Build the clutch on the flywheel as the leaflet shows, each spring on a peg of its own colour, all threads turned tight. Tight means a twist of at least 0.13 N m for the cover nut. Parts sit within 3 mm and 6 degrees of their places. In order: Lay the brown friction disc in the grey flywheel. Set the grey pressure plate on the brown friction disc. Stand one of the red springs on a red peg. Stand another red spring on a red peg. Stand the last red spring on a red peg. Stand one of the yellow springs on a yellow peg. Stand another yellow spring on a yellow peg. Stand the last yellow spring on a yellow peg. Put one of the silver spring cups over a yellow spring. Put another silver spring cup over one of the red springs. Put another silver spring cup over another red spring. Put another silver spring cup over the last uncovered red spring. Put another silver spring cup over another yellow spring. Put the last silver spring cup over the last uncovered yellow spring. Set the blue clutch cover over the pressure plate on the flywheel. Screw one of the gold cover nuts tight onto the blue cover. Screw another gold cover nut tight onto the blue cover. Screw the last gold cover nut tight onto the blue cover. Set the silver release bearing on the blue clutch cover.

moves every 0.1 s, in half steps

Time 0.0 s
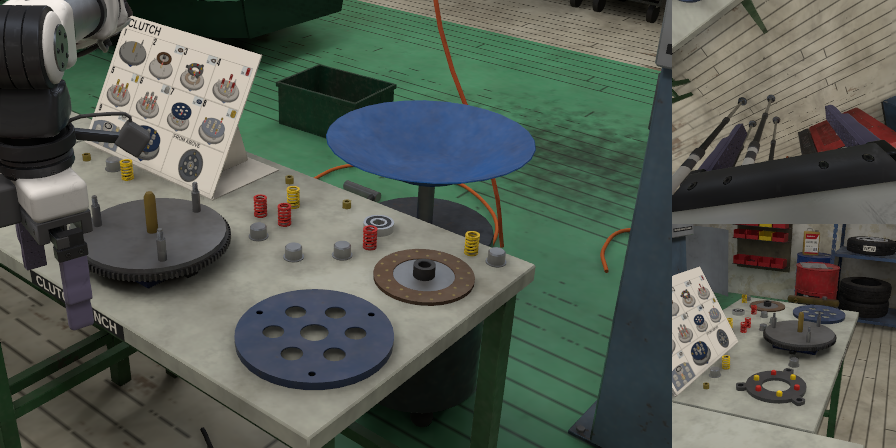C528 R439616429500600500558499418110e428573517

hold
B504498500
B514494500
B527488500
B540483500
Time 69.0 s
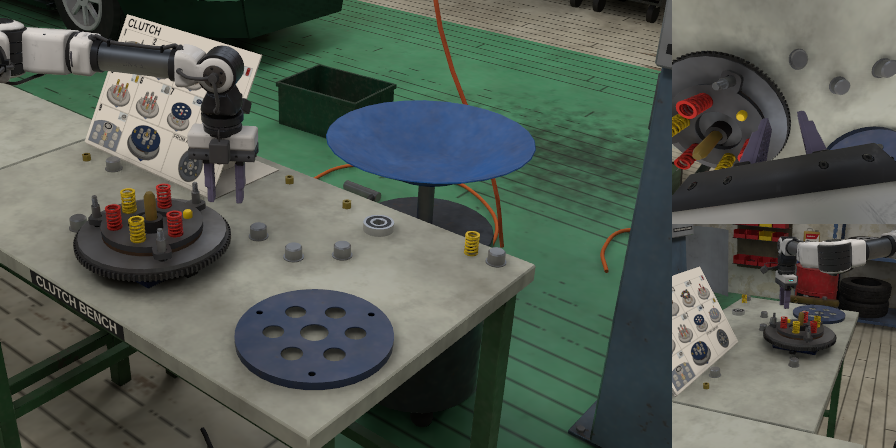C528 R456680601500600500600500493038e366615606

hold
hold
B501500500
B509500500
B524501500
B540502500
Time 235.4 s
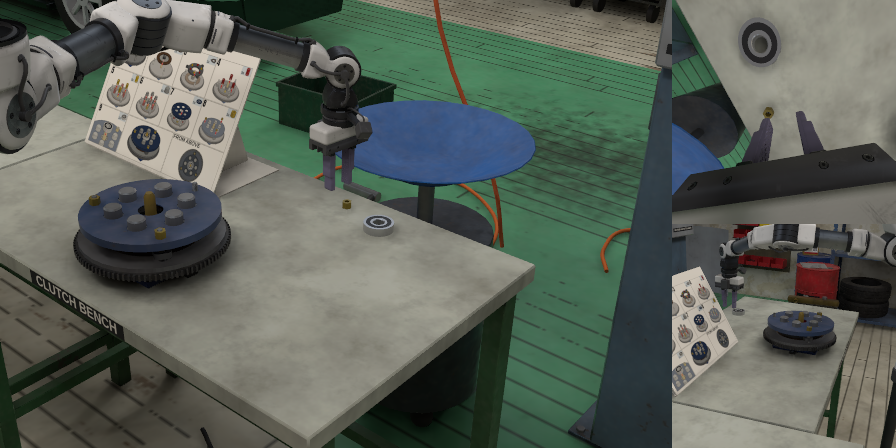C528 R506693643500600499433499426034e424608617

R524540534502464499500
R508534511
R500520500
R500506500
hold
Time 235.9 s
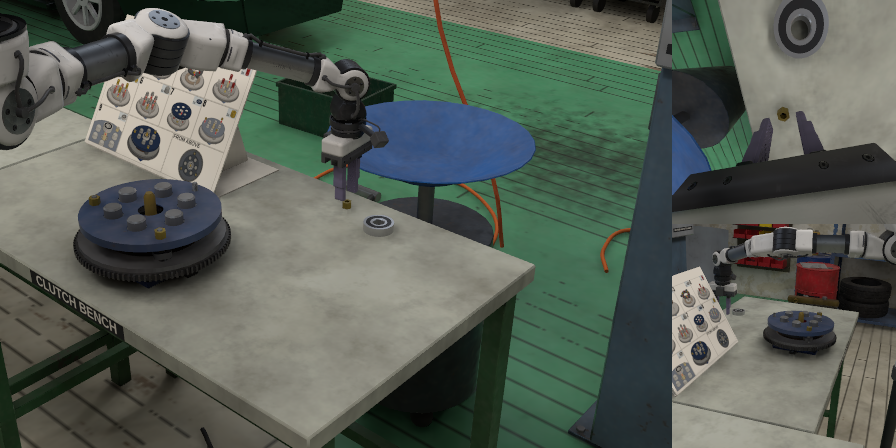C528 R509699648501600500446500416034e429614615

hold
hold
R500506500
R502512499500502500500
R502522499
R502528499500502500500
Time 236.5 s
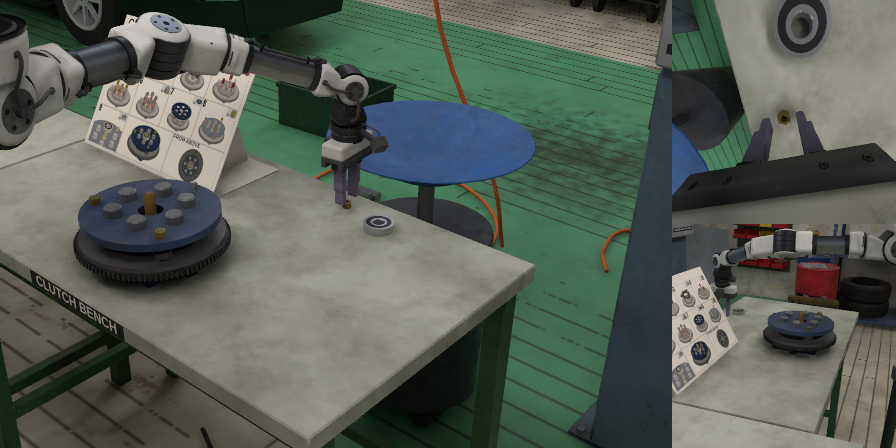C528 R509703648500600500445500417034e430616614

R502526499
R502516499
R502508499
hold
hold
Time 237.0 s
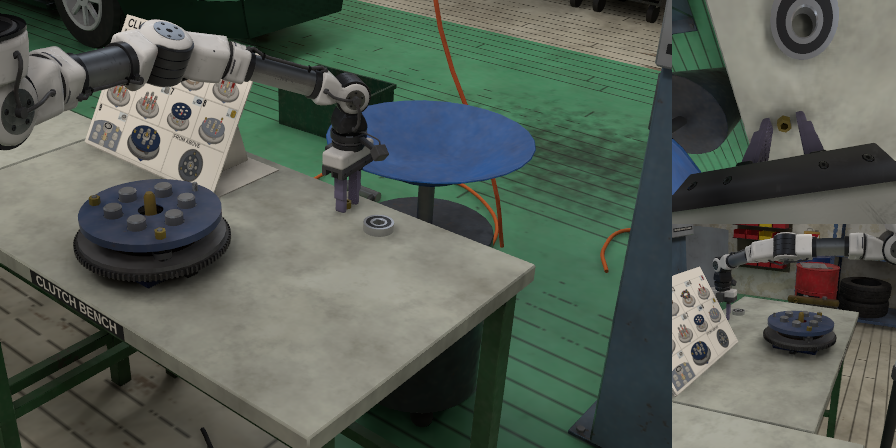C528 R509706648501600500444500417034e431619613

R500500500501500502475
hold
hold
R498500501
hold
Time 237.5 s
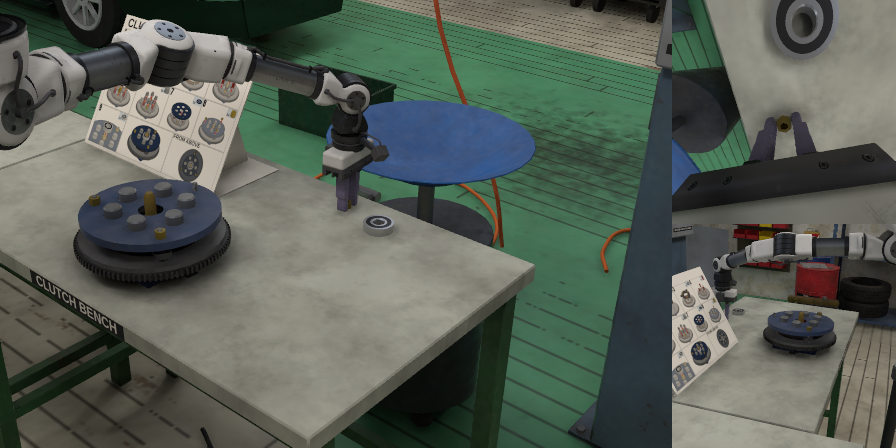C528 R509706648500600500444500417017e431619613

hold
hold
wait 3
R500486500
R496470498500496500500
R473454490500466500500e460450523
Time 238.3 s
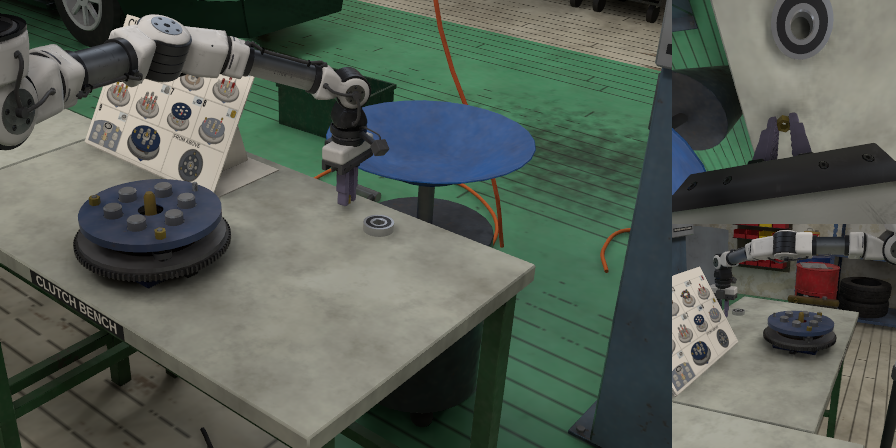C528 R508702647500600500447500415016e430617614

R446446479500432500500e433430533
R427450473498410501500e418426533
R422458469498402501500e420430525
R424466468498400501500e427432515
R425472467498398501500e434436507
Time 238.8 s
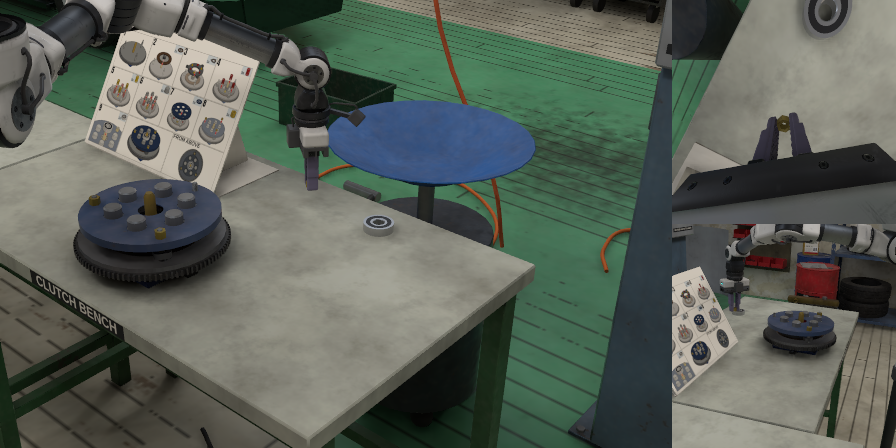C528 R490691640500600501527500404016e411598621

R429468472498398501500e440436501
R432468472498398501500e433456503
R433472471498400501500e429470503
R433472471498400501500e426478503
R433472471498400501500e423488503
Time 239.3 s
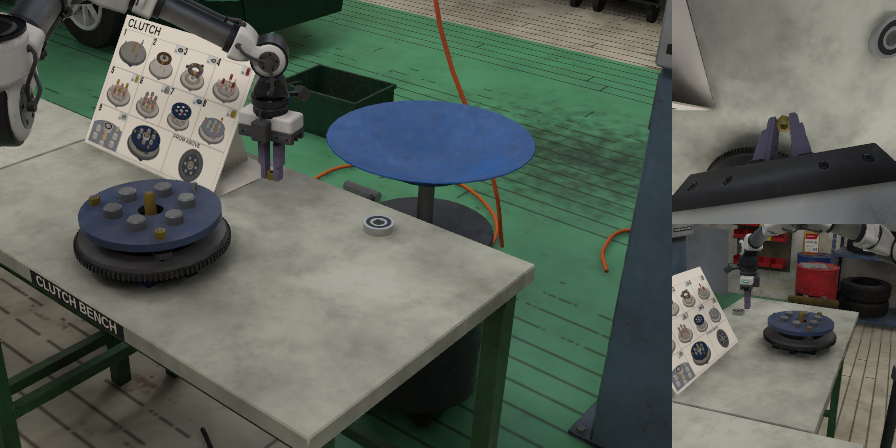C528 R472683632500600500593500464016e393587622

R433470471500400500500e420498500
R432470472501400502500e419498496
R430470473500398503500e419500493
R426468471498398501500e414500489
R424466468500400500500e414494482
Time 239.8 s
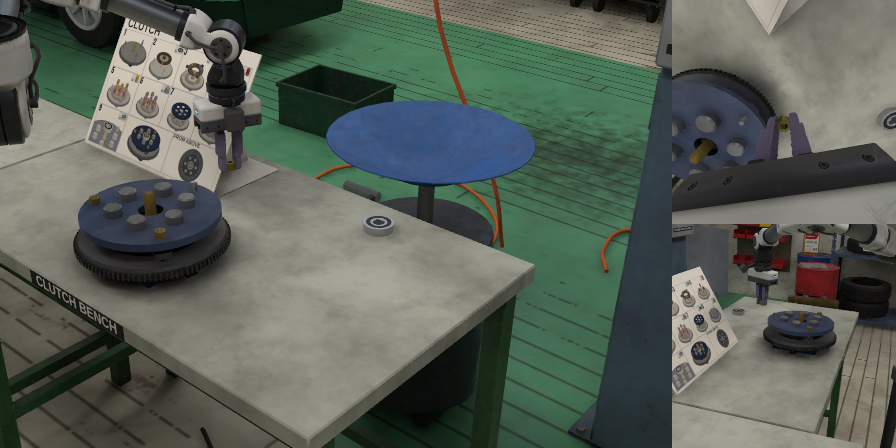C528 R453674624500600500585500552016e371586620

R420468466498406501500e409500478
R424474468498416501500e417500476
R449496480498446501500e449502482
R477516492
R496516498
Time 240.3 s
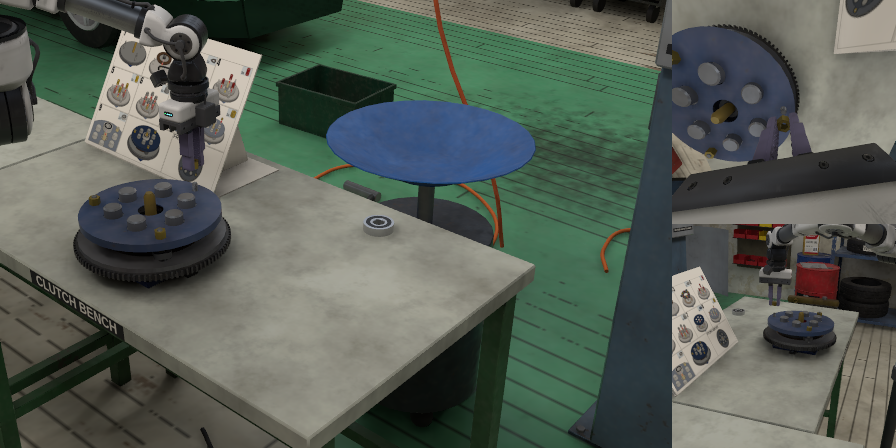C528 R440672619500600499550500586016e354586615

R500506500
R500502500
hold
hold
hold
hold
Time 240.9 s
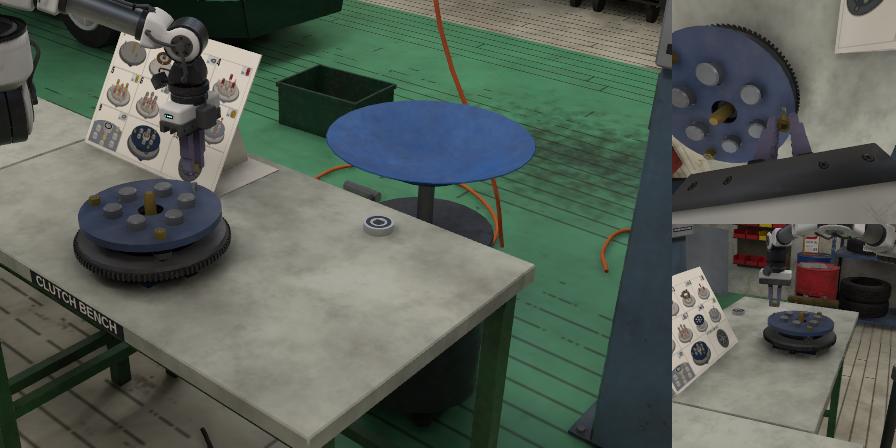C528 R440673619500600499550501586016e354587616

R499504498502496499500
R499510498502492499500
R499516498500484500500
R502520499500478500500
R502520499503476500500
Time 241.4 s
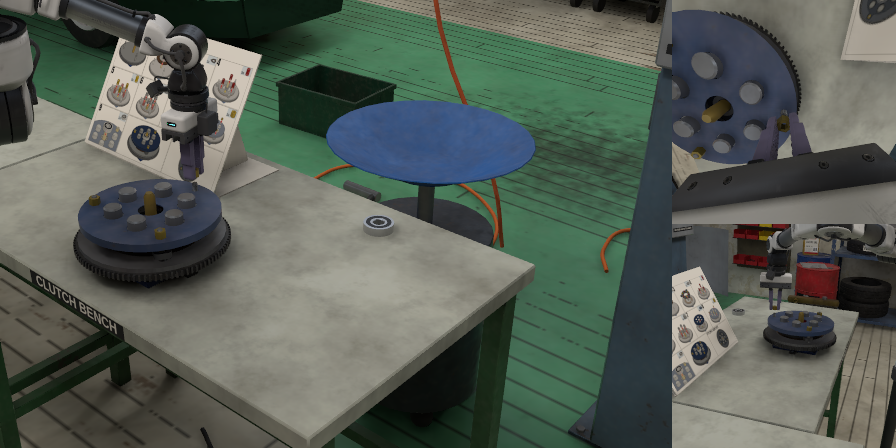C528 R440676618500600500539500592016e355588616

R500520500503480500500
R500518500500488500500
R500518500500494500500
R500518500
R500516500
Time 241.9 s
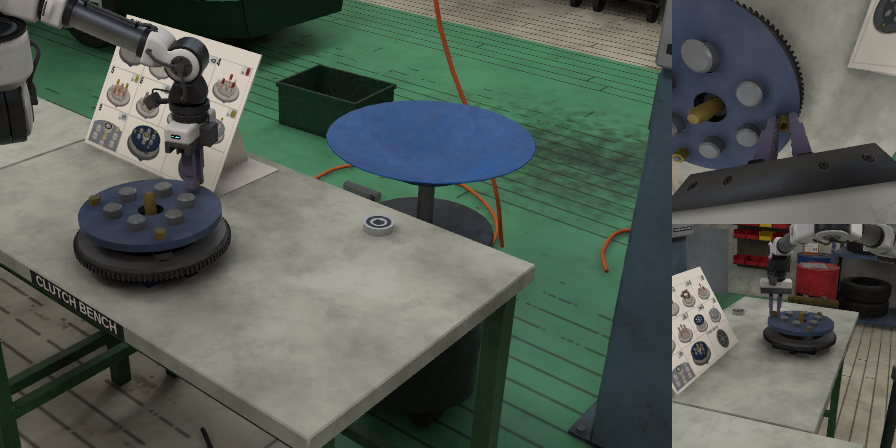C528 R440681618500600501531499595016e356590617

R500508500
hold
hold
R500504500500530500500e500498500
R500504500500562500500
R500504500500588500500e498504501
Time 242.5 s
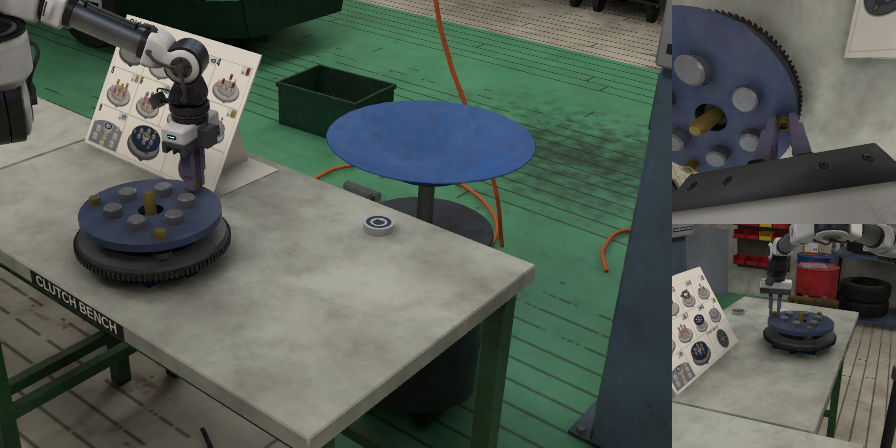C528 R440681618500600501550499586016e356590617

R500504500500600500500
R500504500500606500500e498508501
R500504500500608500500
R499504498500610500500e501506502
R499504498501610502500
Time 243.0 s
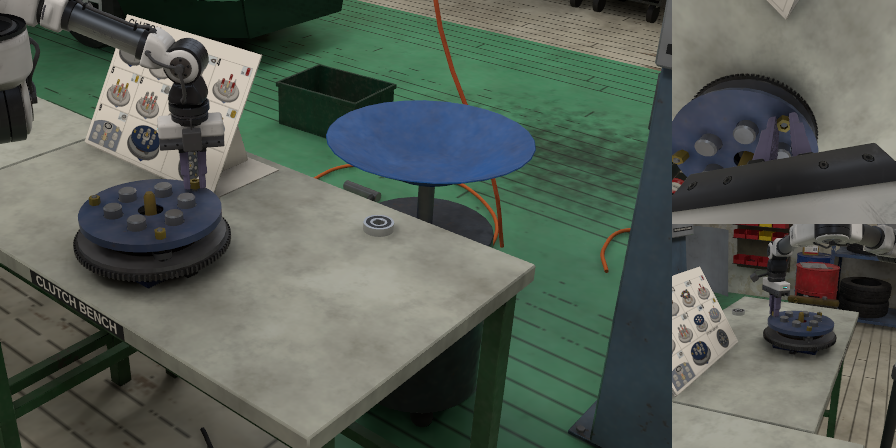C528 R440681618501600501599499510016e355592618

R499504498501608502500
R499504498500608503500e500506500
R499504498500608503500
R499504498501608502500e500504500
R499504498501608502500
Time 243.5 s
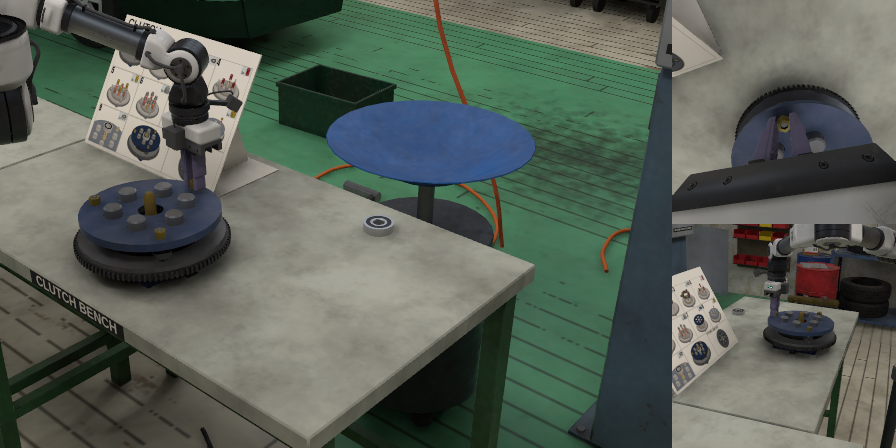C528 R440682618501600501564500424016e355594618

R499504498500610503500e503502500
R499504498500610503500
R497504500501608502500e501502502
R497504500501608502500
R497504500501608502500e504500502
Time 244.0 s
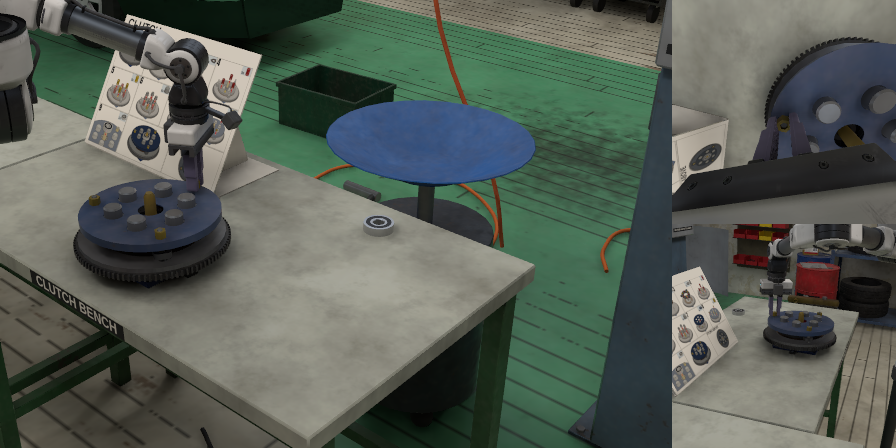C528 R440682618501600501472501404016e354595618

R498504501501608502500
R498504501501608502500
R498504501501610502500e503502500
R498504501501610502500
R498504501501608502500e503500500
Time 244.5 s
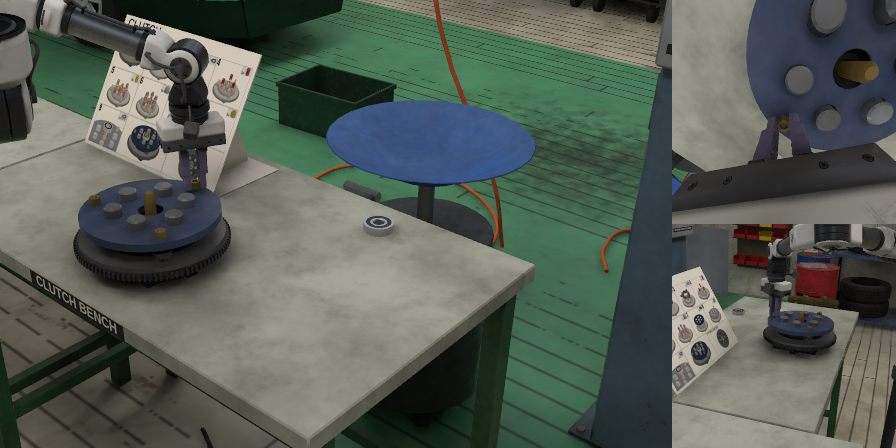C528 R440682618501600500405501469016e354596618

R498504501501608502500
R498504501501608502500e503500500
R500504500501608502500
R500504500503610500500e503500500
R500504500501610502500
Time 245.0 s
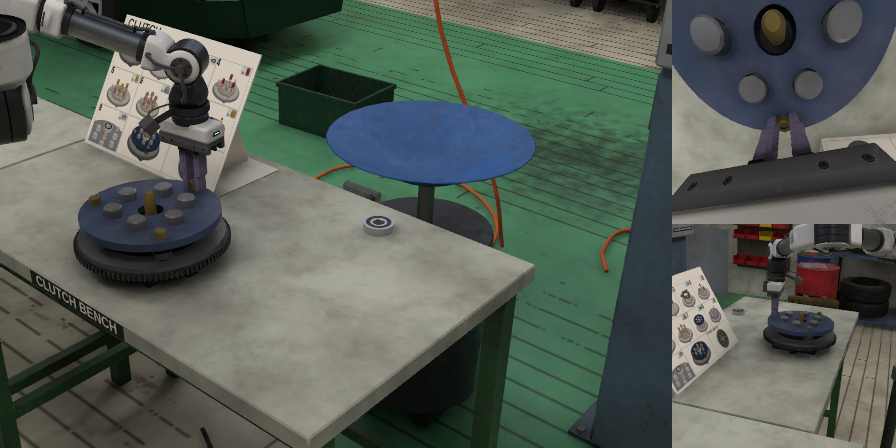C528 R440682618500600501421500561016e354596618

R500504500500608500500e501502502
R500504500500602500511
R500504500500578500500
R500504500500548500500
R500504500500522500500
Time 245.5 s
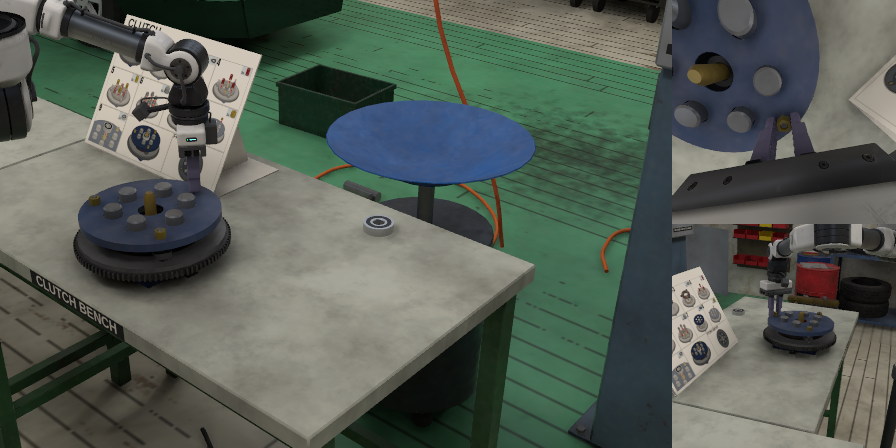C528 R440682618500600501485499599027e354597618

hold
hold
hold
hold
R500500500500470500500e504492499
R500500500500438500500
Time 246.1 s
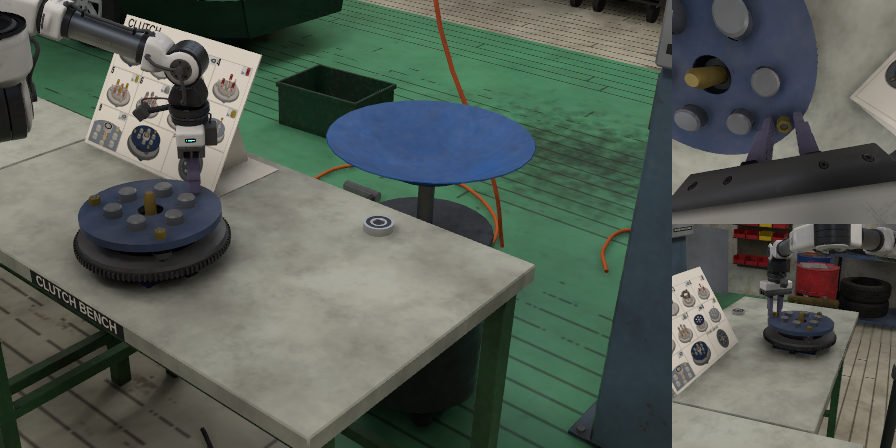C528 R440682618500600501480499598027e354597618

R500500500500412500500
R500500500500398500500e502498499
R500500500500392500500
R502500499500390500500e503494500
R500500500502390499500
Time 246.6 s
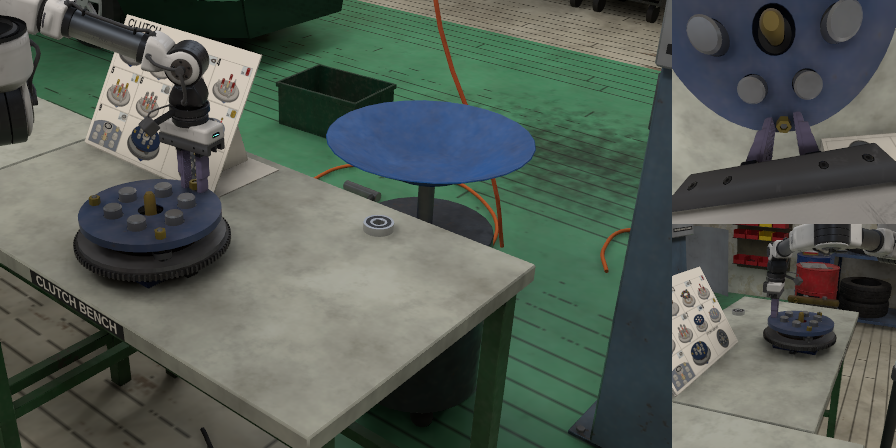C528 R440682618500600501411500545027e354596618

R500500500502390499500e502496499
R500502500500388500500
R500500500500388500500e503496500
R500500500500390500500
R500500500500390500500e502494499
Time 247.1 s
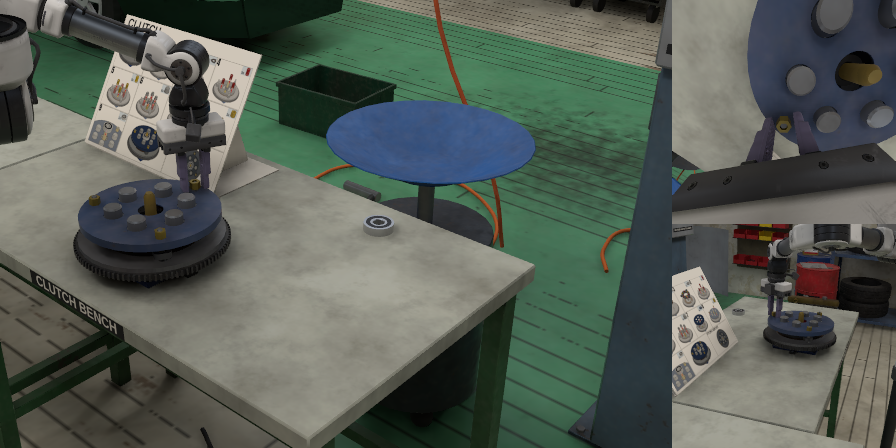C528 R440682618500600501414501448027e354596618

R500500500500388500500
R500500500502390499500e500494500
R500500500502390499500
R500500500500390500500e503496500
R500502500499388498500
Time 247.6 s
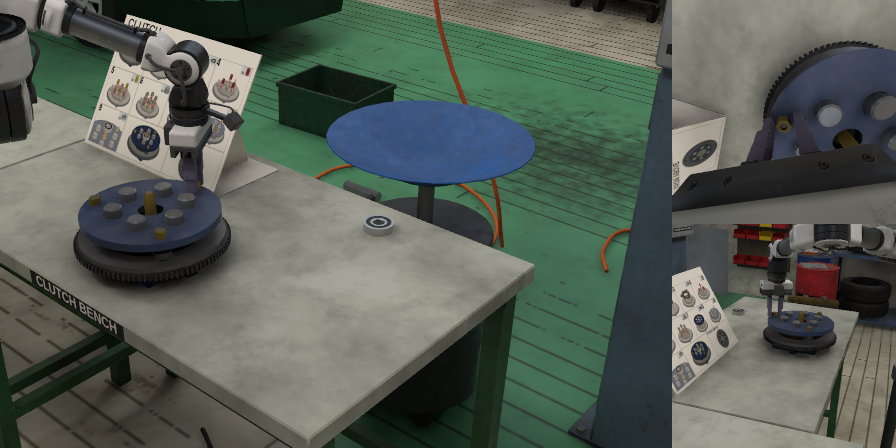C528 R440682618500600501498501400027e355595618

R500500500500388500500e502494499
R500500500500390500500
R500500500500390500500e503492500
R500500500499390498500
R500500500502390499500e500494500
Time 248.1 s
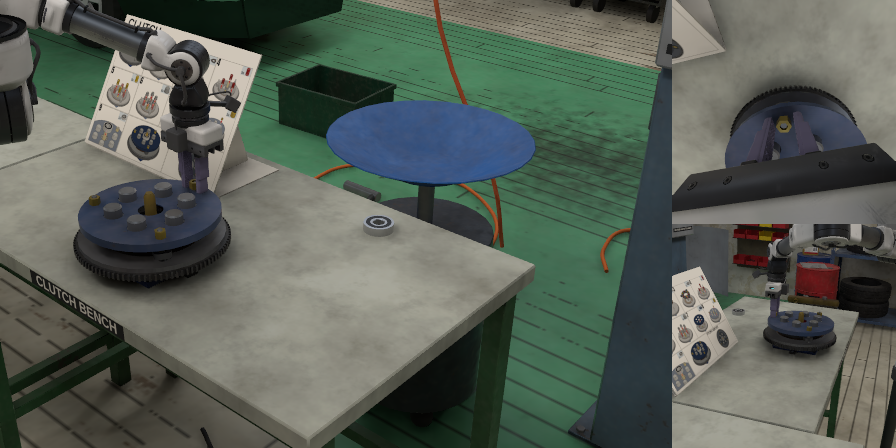C528 R440682618500600501584500446027e355594618

R500500500502388499500
R500500500500388500500e502492499
R498500501499390498500
R500500500500396500482e502492499
R500500500500422500500
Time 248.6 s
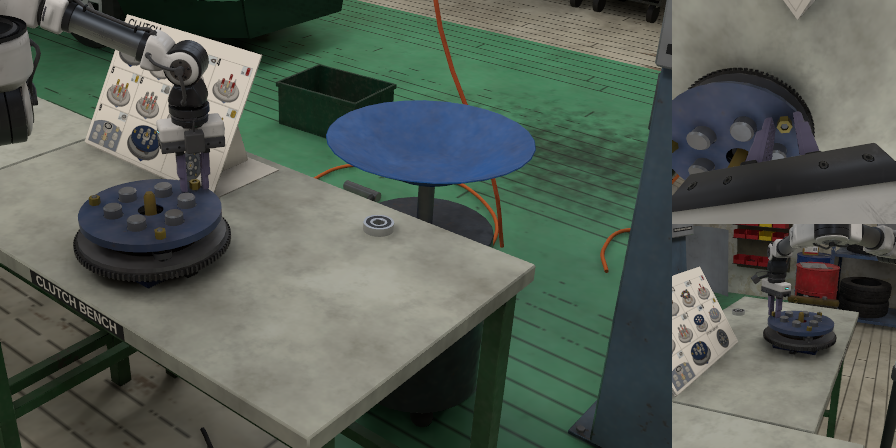C528 R440682618500600501591499541027e355592618

R500500500500454500500
R500500500500478500500
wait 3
R500500500500500500493
hold
hold
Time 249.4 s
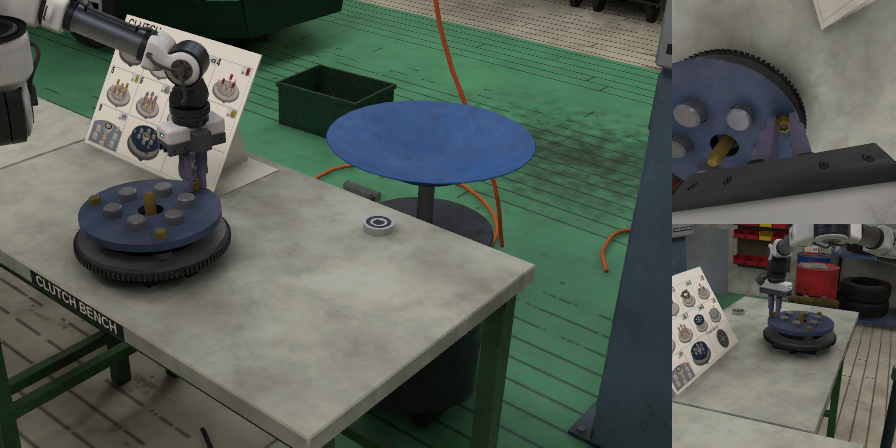C528 R440682618500600501580499560016e356592618

R500500500500530500500
R500500500500564500500e498500501
R500500500500588500500
R499500498500602500500e500502500
R499500498500610500500
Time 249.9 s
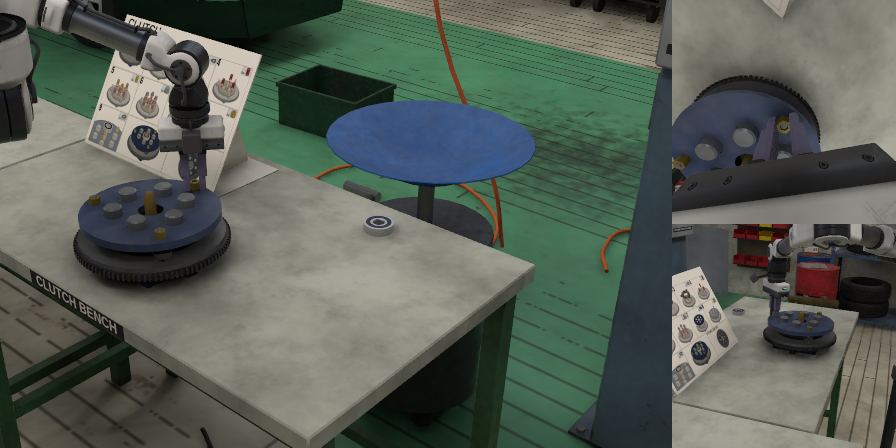C528 R440682618500600501600500506016e355593618

R499500498498612501500e500502500
R499500498498610501500
R499500498501610502500e500502500
R499500498501612502500
R499500498500612503500e500502500
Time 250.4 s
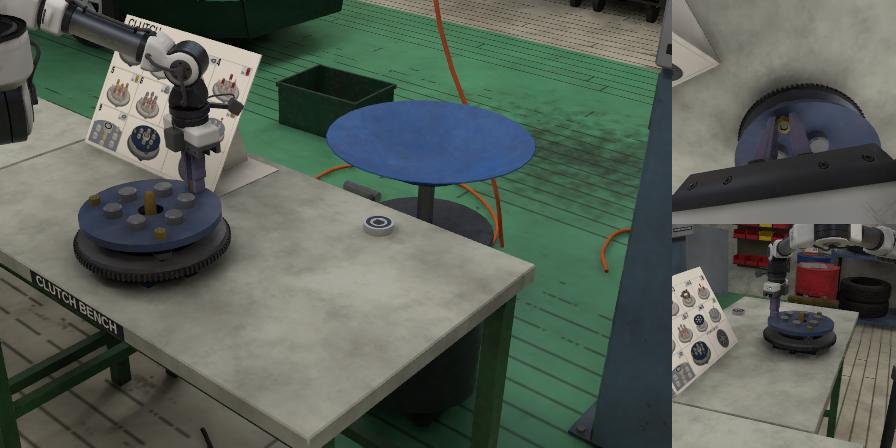C528 R440682618501600501558501418016e355594618

R499500498500610503500
R499500498500610503500e501500502
R497500500501610502500
R497500500501612502500e501498502
R498500501501612502500
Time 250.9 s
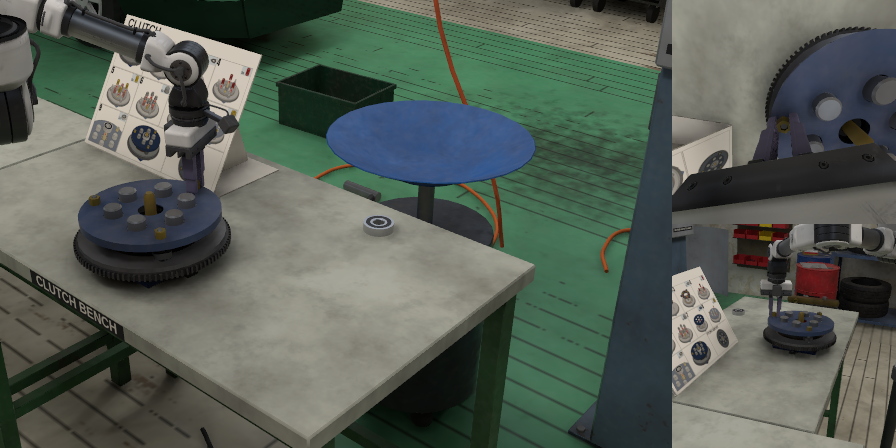C528 R440683618501600501461501408016e354595618

R500500500501612502500e503498500
R498500501501610502500
R498500501501610502500e502500499
R498500501501610502500
R500500500501612502500e501498502
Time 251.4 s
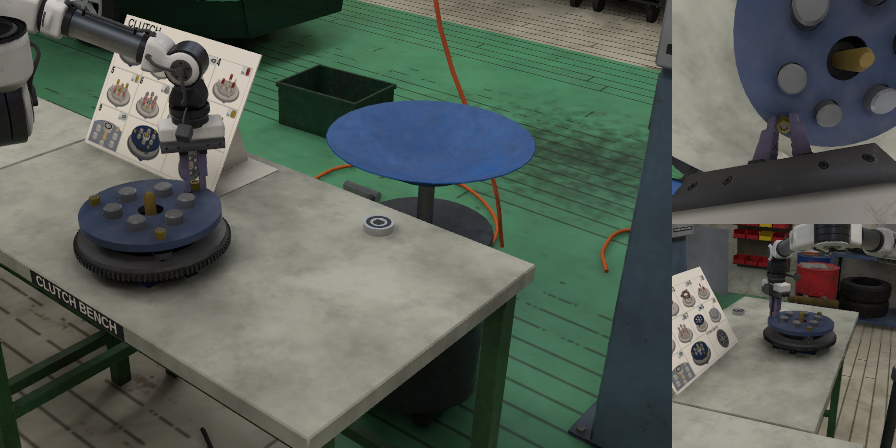C528 R440683618500600501401501484016e354596618

R500500500501612502500
R500500500501610502500e501498502
R500500500500610500500
R500500500500612500500e500498500
R500500500501612502500
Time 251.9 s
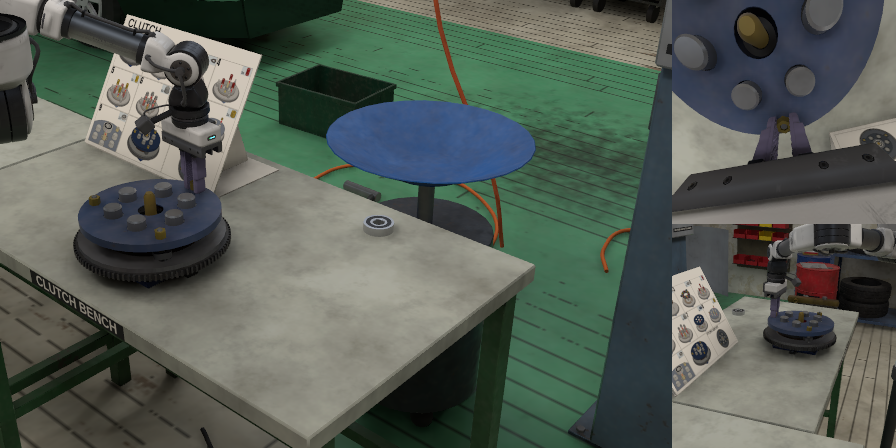C528 R440683618500600501434499575016e354597618

R500500500501606502511
R500500500500578500500e500500500
R500500500500546500500
R500500500501520502500
hold
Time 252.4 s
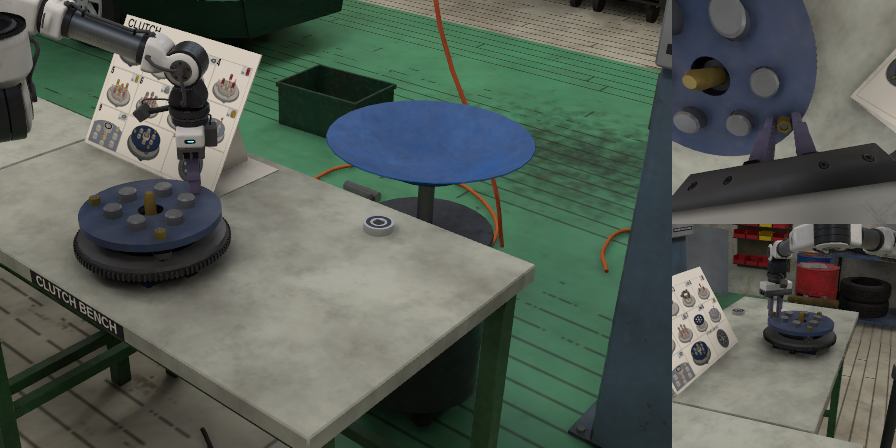C528 R440683618500600501488499599027e354597618

hold
hold
hold
hold
R500500500499470498500
R500500500499438498500
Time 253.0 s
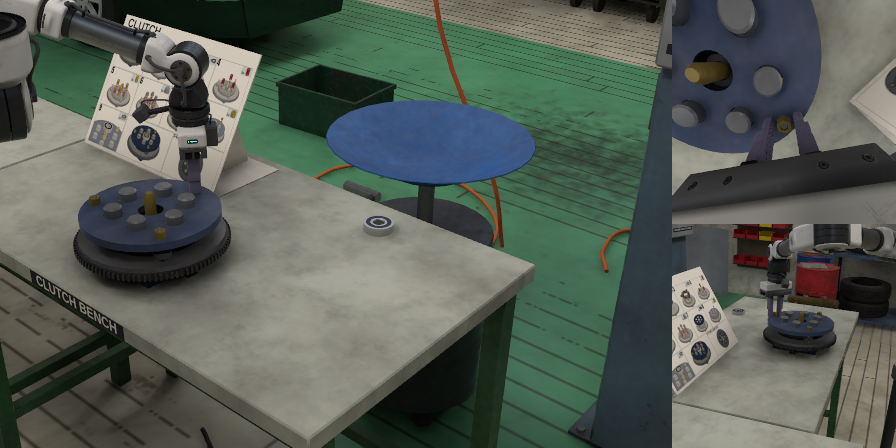C528 R440683618500600501474499597027e354597618

R500500500500412500500e502496499
R500500500500398500500
R500500500500392500500e502494499
R500498500500390500500
R500500500500390500500e503496500
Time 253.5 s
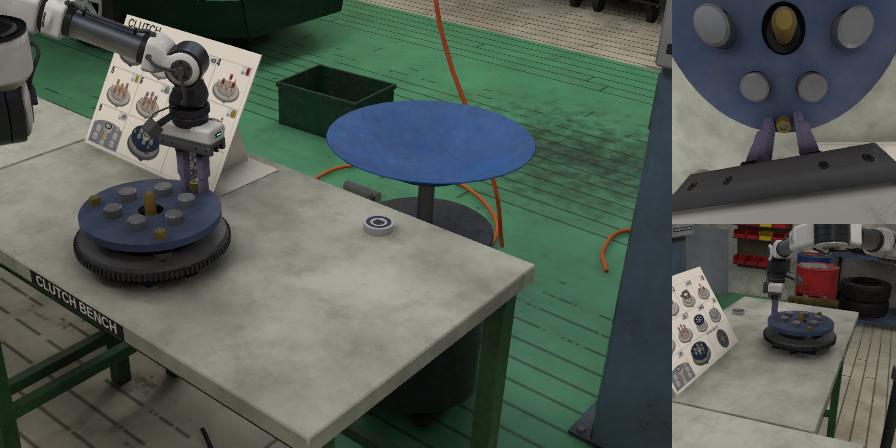C528 R440683618500600501407500536027e354596618

R500500500502390499500
R500500500502388499500e502496499
R500500500500388500500
R500500500500390500500e503496500
R500500500500390500500
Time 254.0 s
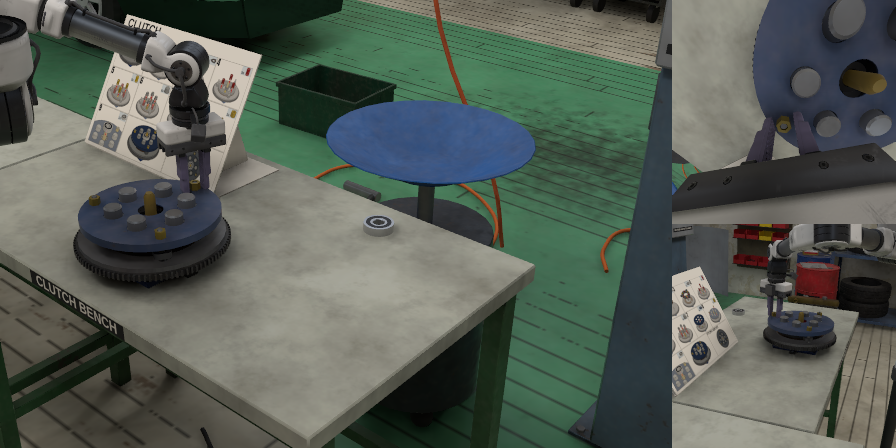C528 R440683618500600501420501440027e354596618

R500500500500390500500e500496500
R500500500500388500500
R500500500500388500500e502494499
R500500500500390500500
R500500500502390499500e500494500
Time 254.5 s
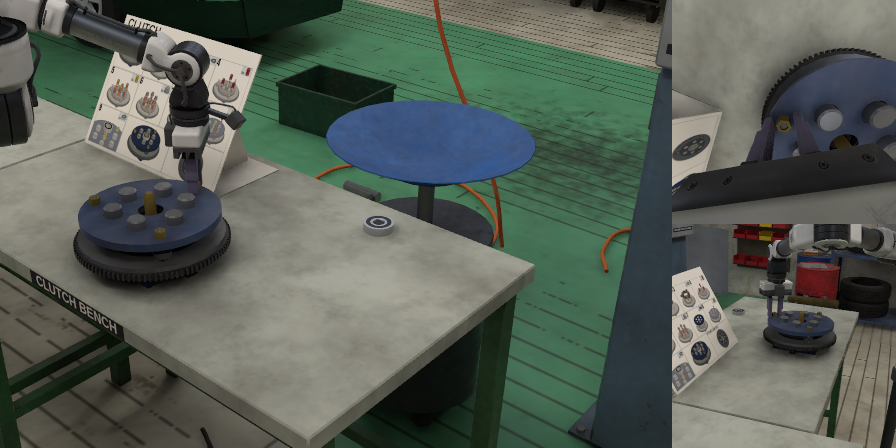C528 R440683618500600501508501400027e355595618

R500500500502390499500
R500500500500390500500e500496500
R500502500499388498500
R500500500499388498500e500494500
R500500500500390500500
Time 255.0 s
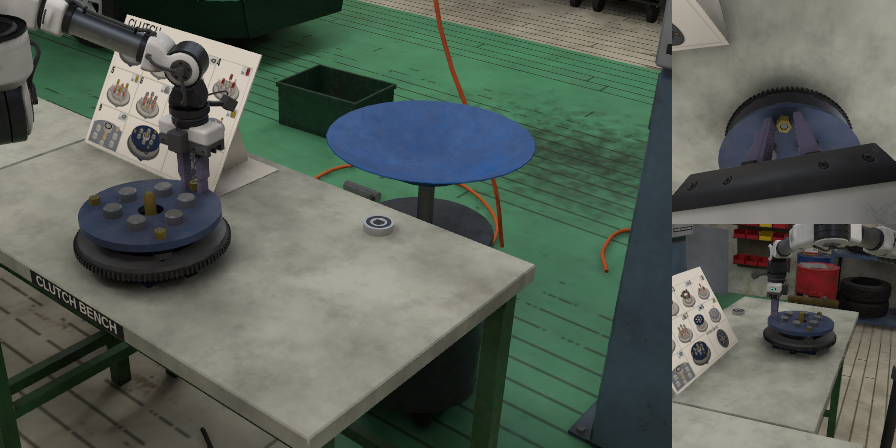C528 R440682618500600501589500454027e355594618

R500500500500390500500e504492499
R500502500502390499500
R500498500502390499500
R500498500500394500482e502494499
R500500500500422500500
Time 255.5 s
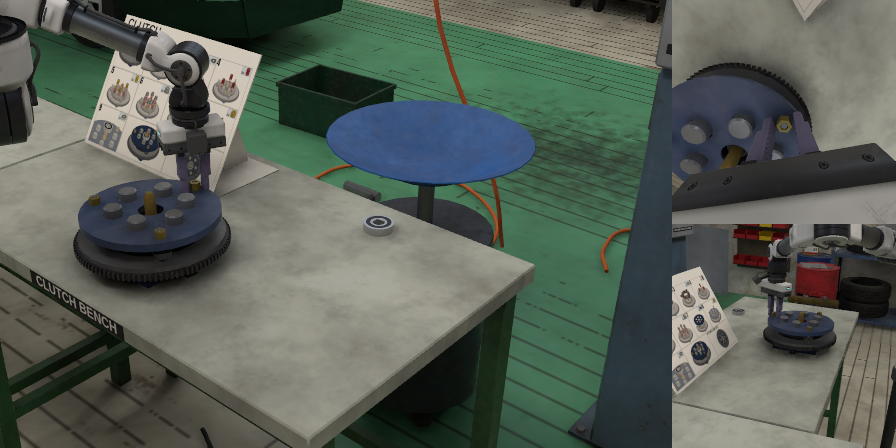C528 R440683618500600501588499547027e355593618

R500500500500454500500
R500500500499478498500
hold
R498500501500500500500
hold
R500500500500500500493
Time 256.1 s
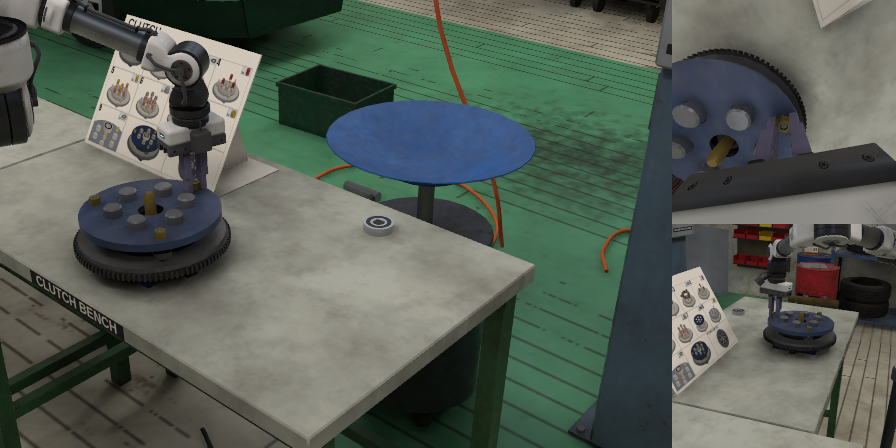C528 R440683618500600501580499560016e355593618

hold
hold
R498500501500530500500
R498500501500564500500e500500500
R498500501500588500500
R500500500500602500500e501500502
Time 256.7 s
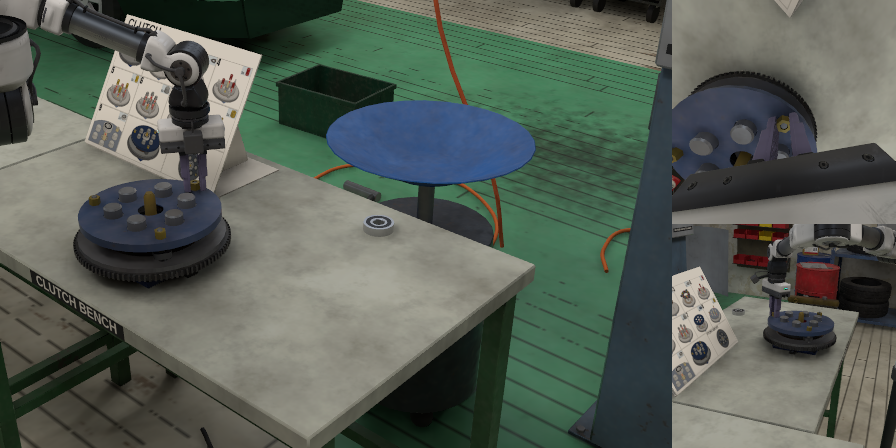C528 R440683618500600501599499515016e355593618

R500500500501610502500
R500500500501610502500
R500500500500610500500e500504500
R500500500500612500500
R500500500501612502500e503500500
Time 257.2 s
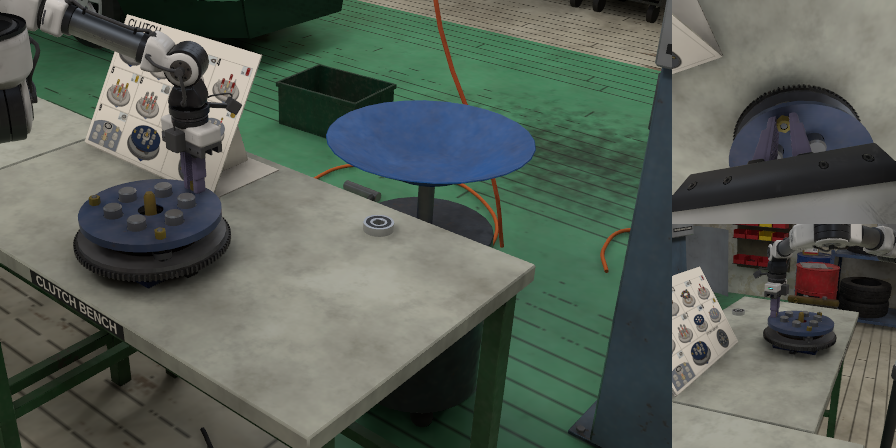C528 R440683618501600501565500424016e355594618

R500500500501610502500
R500500500501610502500e502500499
R500500500501610502500
R500500500501612502500e501500502
R500500500500612500500
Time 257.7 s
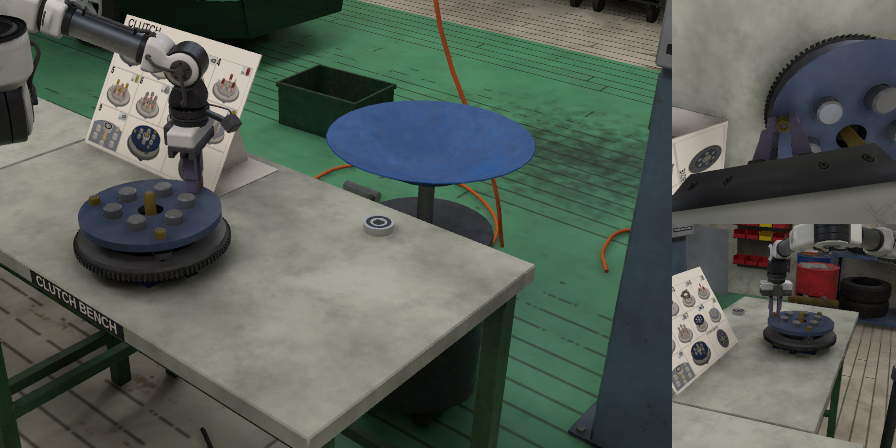C528 R440683618500600501470501404016e354595618

R500500500500610500500e503498500
R500500500501610502500
R500500500501612502500
R500500500501612502500e501502502
R500500500501610502500
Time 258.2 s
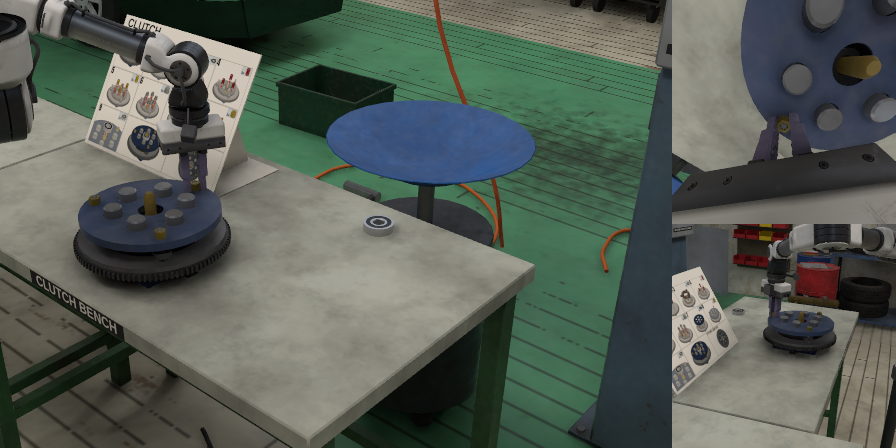C528 R440683618501600501403501474016e354596618

R500500500501610502500e503498500
R499500498500610503500
R499500498501612502500e503498500
R499500498501612502500
R499500498501610502500e503498500
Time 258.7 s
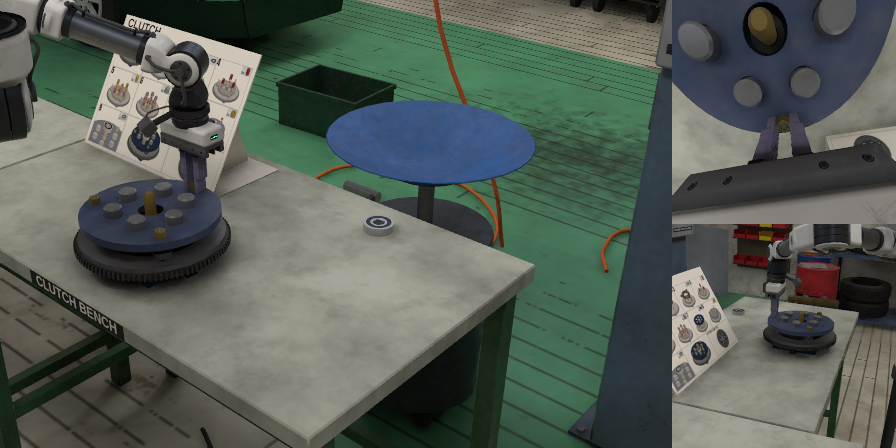C528 R440683618501600501427500568016e354597618

R499500498501610502500
R499500498501606502511e503498500
R499500498501578502500
R499500498501546502500
R500500500501522502500
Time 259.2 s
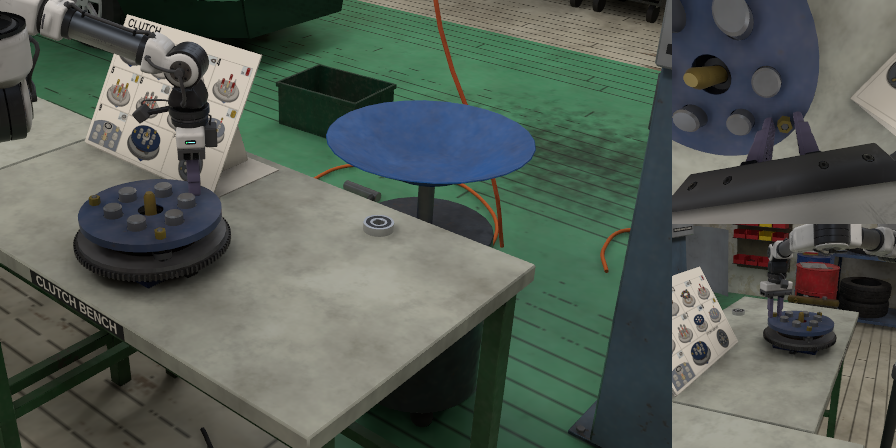C528 R440683618500600501488499599027e354597618

hold
R500500503500500500500
hold
R500500500
hold
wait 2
